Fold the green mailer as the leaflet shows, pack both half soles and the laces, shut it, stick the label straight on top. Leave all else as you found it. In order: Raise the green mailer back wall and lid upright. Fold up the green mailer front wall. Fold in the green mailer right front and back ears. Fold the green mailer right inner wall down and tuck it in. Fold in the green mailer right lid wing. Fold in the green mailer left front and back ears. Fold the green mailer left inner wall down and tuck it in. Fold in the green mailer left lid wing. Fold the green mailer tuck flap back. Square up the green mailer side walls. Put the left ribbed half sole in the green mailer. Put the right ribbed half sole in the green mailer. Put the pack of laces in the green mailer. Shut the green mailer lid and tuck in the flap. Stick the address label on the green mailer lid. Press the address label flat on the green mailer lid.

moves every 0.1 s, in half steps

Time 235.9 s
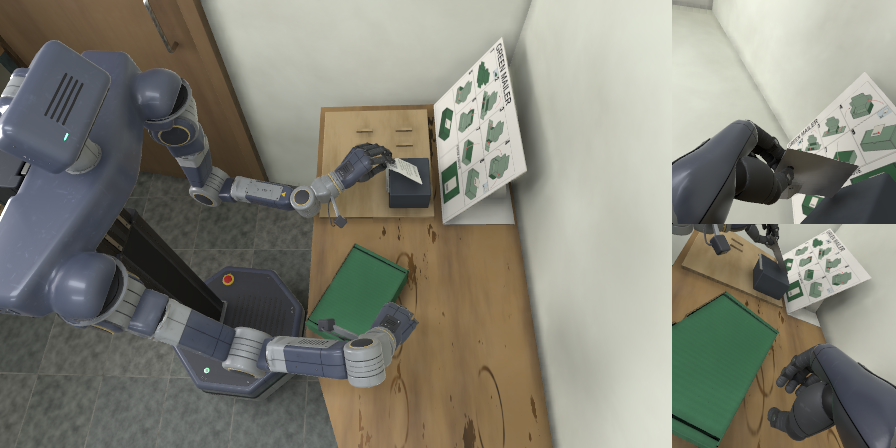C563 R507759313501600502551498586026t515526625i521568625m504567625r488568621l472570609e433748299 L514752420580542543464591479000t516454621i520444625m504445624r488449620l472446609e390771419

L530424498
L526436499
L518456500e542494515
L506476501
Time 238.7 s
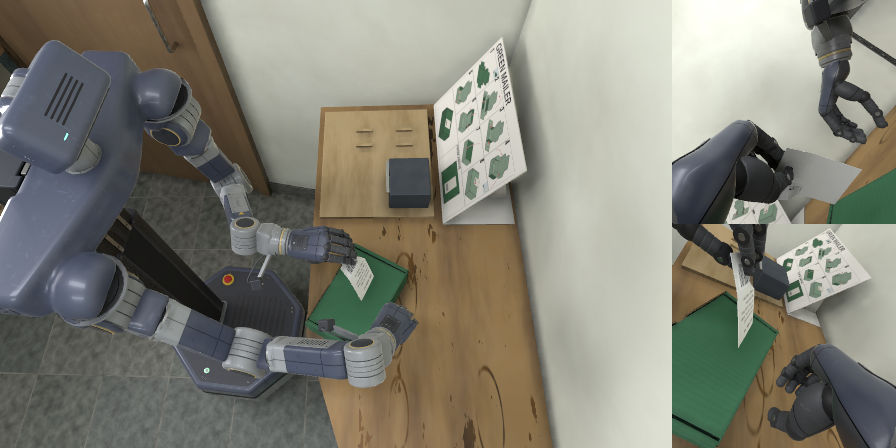C563 R507759313501600502551498586026t515526625i521568625m504567625r488568621l472570609e433748299 L487743347581559499444578529000t515454622i519445625m505445625r488449620l472446609e403771419

L490538469502506466500
L491540475500502464500
L494538483498500466500
L497532488496496468500
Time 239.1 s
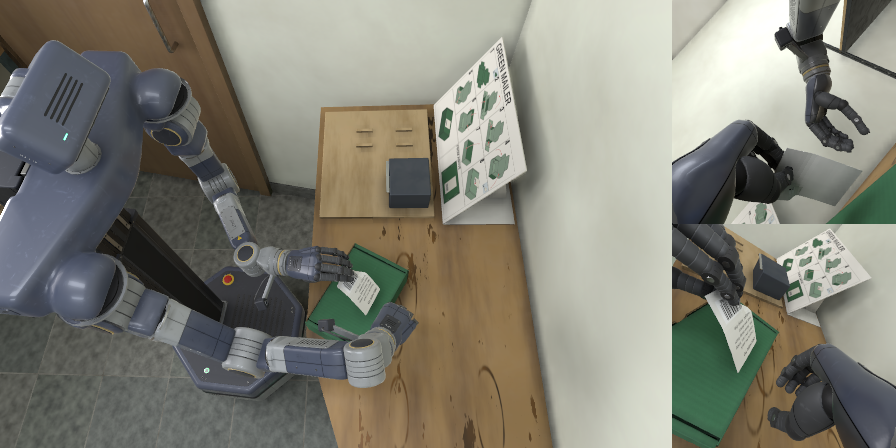C563 R507759313501600502551498586026t515526625i521568625m504567625r488568621l472570609e433748299 L486752341593536497467589531000t515454622i518445625m505445625r488449620l472446609e395771421

L497516494496498480500
L498502498497500492500
hold
hold
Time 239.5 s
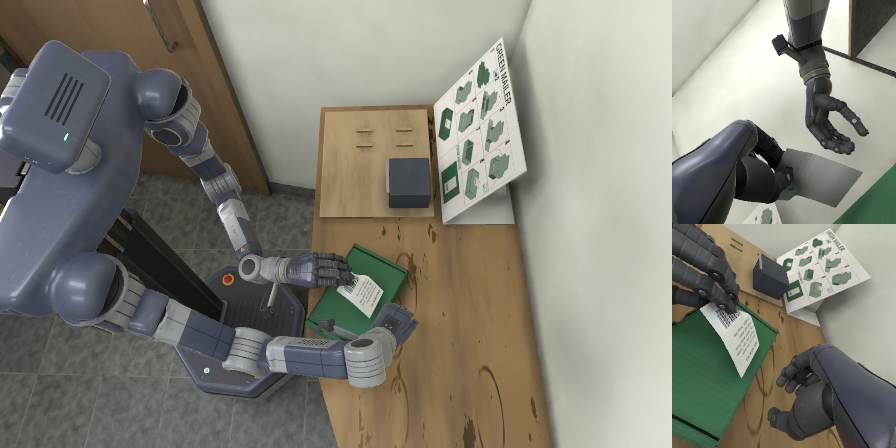C563 R507759313501600502551498586026t515526625i521568625m504567625r488568621l472570609e433748299 L486754340596527497475592528000t515454622i518445625m505445625r488449620l472446609e397771420

hold
Lt502483492i501516493
R501500512 L500500502502502498500
R505502528 L500502502502504496500
R507504539 L500504504501504494500
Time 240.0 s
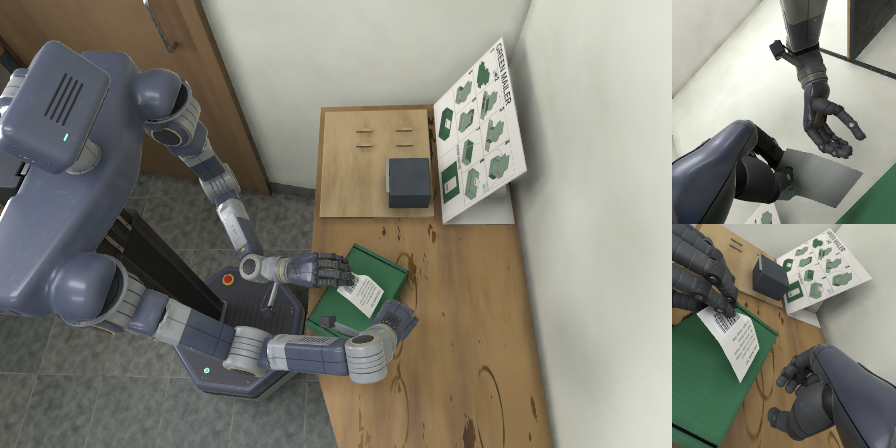C563 R508760316501600502551498586026t515526625i521568625m504567625r488568621l472570609e433748300 L486754339597526496477593530000t515454622i519445625m505445625r488449620l472446609e396771421

R507504543 L500506504501504494500
R503506544 L498510502501504494500
R497508543 L498514502501504494500
R492510533 L498516502
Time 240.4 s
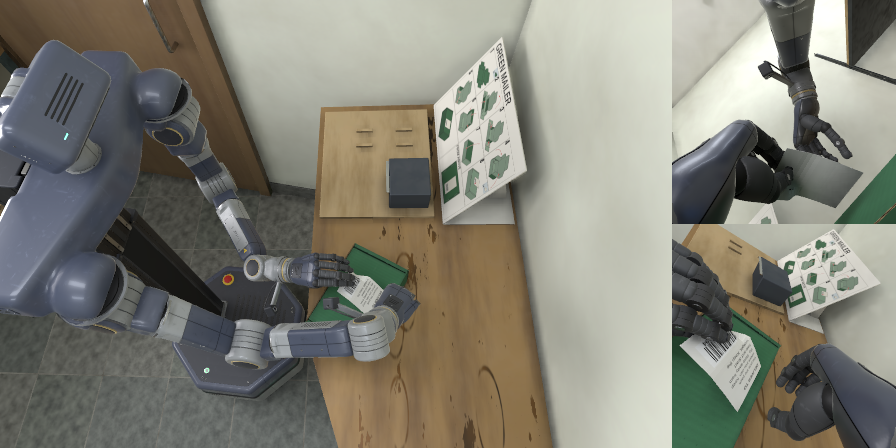C563 R509761325501600502551498586026t515526625i521568625m504567625r488568621l472570609e433749304 L487756340598521493482593531000t515454622i519445625m505445625r488449620l472446609e393771421

R486508520 L498516500
R481508512 L496514502502500502500
R481510510 L491514505505500505500
R479512513 L487516508505500511500
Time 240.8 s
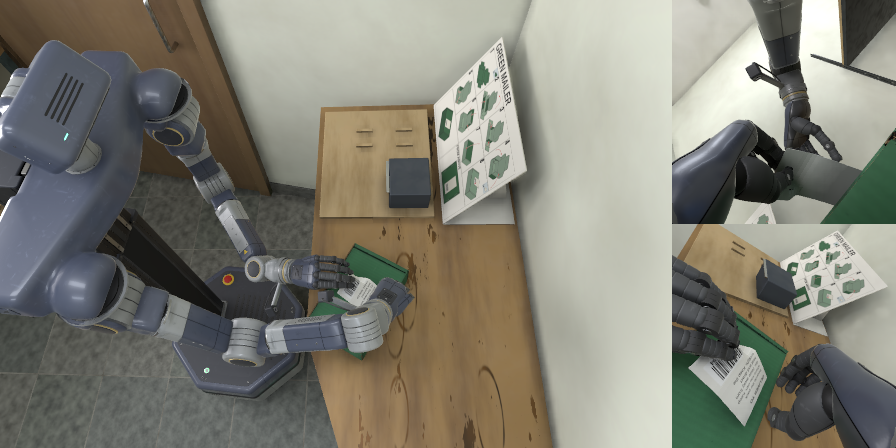C563 R506764329501600502551498586026t515526625i521568625m504567625r488568621l472570609e430752305 L486760340597523493480592533000t515454622i519445625m505445625r488449620l472446609e391771421

R477514513 L487520508508500513500
R479518513 L489522507510500513500
R483520510 L491524505510500515500
R487524508 L494520503508500513500
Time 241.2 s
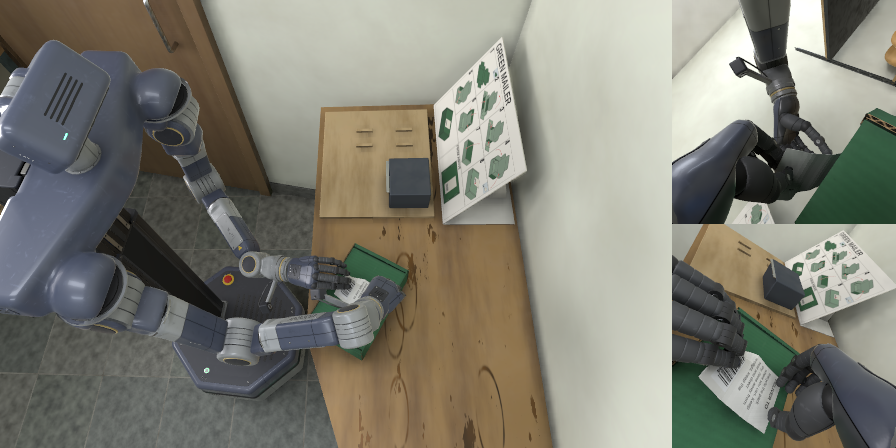C563 R502768331501600502551498586026t515526625i521568625m504567625r488568621l472570609e425756306 L484765342594534495471587539000t515454622i519445625m505445625r488449620l472446609e385771421

R491528505
R494522503
L498498502
hold
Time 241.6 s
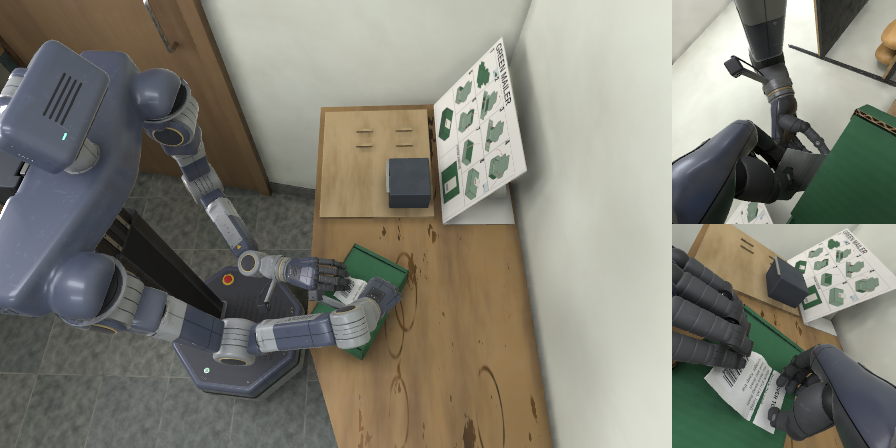C563 R501771331502600502551498586026t515527624i521568625m504567625r488568621l472570609e423757307 L483767342593537496468586540000t515454622i519445625m505445625r488449620l472446609e384771421

hold
L498496500t501487494i501514494m500505497
L500494500t500496498i501504498m500502499
L500492498t500501500i500499500m500499500r500499500l500499500
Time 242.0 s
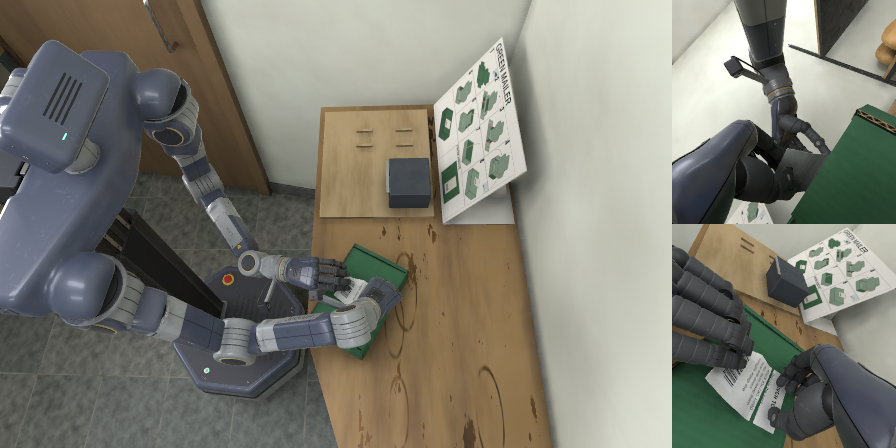C563 R501771331501600502551498586026t515527624i521568625m504567625r488568621l472570609e424757307 L483766342593536496468586540000t515455622i519445625m505445625r488449620l472446609e384771421

Rt499499500 L500494498
L500494498t500501500i499498500m500498500r500497500l500497500
L500494498t500503500i499497500m500497500r500496500l500496500
Lt500509500i500493500m500494500r500492500l500493500
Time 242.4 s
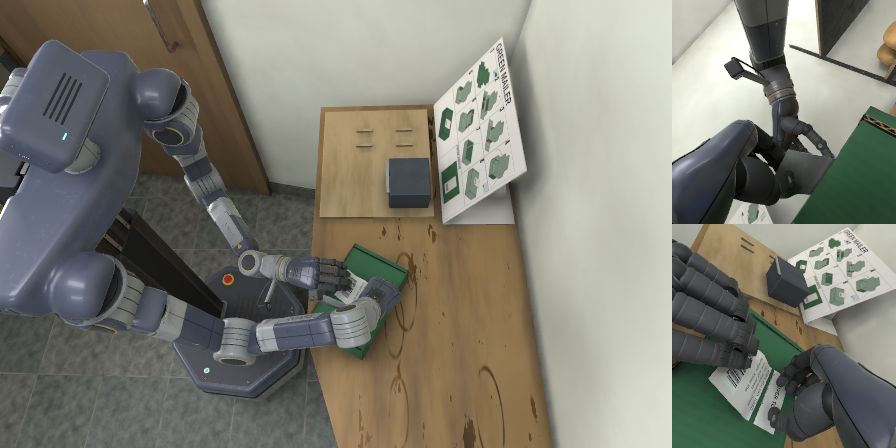C563 R501771332501600502551498586026t515526624i521568625m504567625r488568621l472570609e424757307 L484765341593536496468586540000t515458623i518442625m505443625r488446620l472443609e386771421

Lt500512501i501495500r500491501l500493500
Lt500513502i502497501l500493500
L498500502t500511502m500498501r499496501
L493500507t499508501
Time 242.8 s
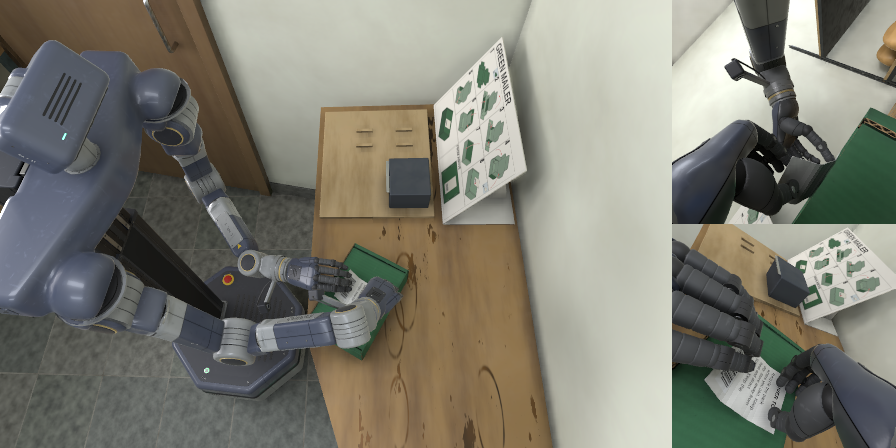C563 R501771332501600502551498586026t515527624i521568625m504567625r488568621l472570609e424757307 L483765341593536496468586540019t516471624i520437626m505438625r488438621l472435609e386771421

L487500512i501500500
L484498514r500499500
Rt499498501 L479496513t499497500
L474494515t500495500e451490496
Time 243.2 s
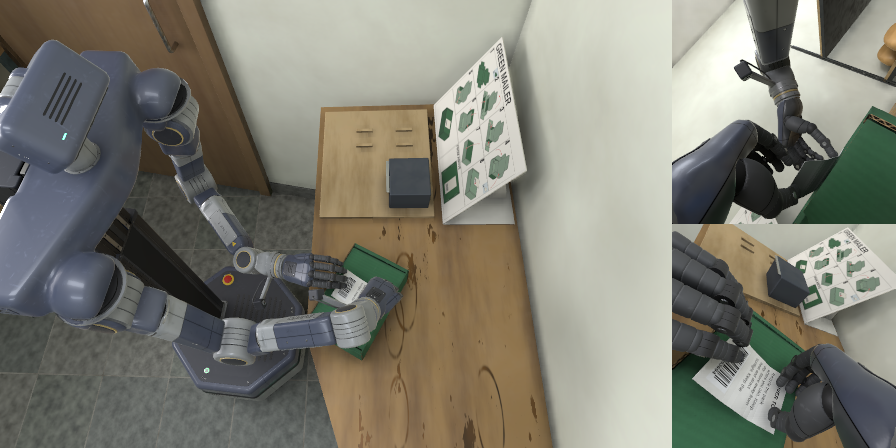C563 R501771332501600502551498586026t515526624i521568625m504567625r488568621l472570609e424757307 L480765343593537496468586540023t515475624i521437626m505437626r487436621l472434609e378770421

R498510500 L472490517t500495500
L481494510
L492498503
hold
